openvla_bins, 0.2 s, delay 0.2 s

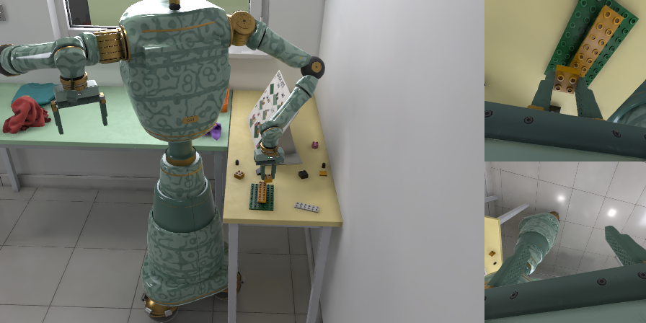R -449 -103 1373, -2 83 56, -91 22 -35, 110. L 102 59 1952, -2 82 57, -98 9 -16, 30. Base. Camera 1233, 2 -82 -57

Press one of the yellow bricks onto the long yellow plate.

128 128 128 128 128 128 255 124 134 129 128 141 137 48 128 128 128
